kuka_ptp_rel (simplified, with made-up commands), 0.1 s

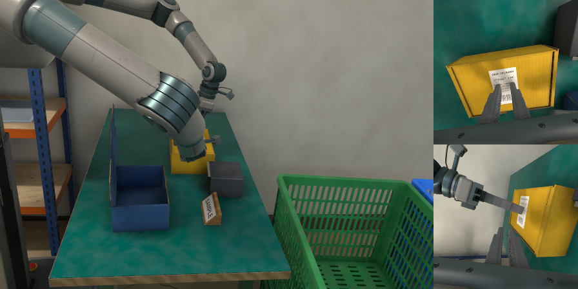R joints 66 29 -119 90 -144 -26 -68, 526 66 158, 4 97 -24, -1 -24 -97, 12. L joints 79 25 -114 83 94 -68 53, 579 158 103, -21 2 -98, -6 -100 0, 21. Torso joints 898. Base. Camera 358 -1138 695, 21 88 -43, 98 -19 9

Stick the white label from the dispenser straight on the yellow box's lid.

R: PTP_REL {A1 0.01, A2 -0.04, A3 -0.04, A4 -0.10, A5 -0.01, A6 -0.08, A7 0.06}
L: PTP_REL {A1 -0.39, A2 0.00, A3 -0.04, A4 -0.04, A5 -0.33, A6 0.23, A7 0.10}
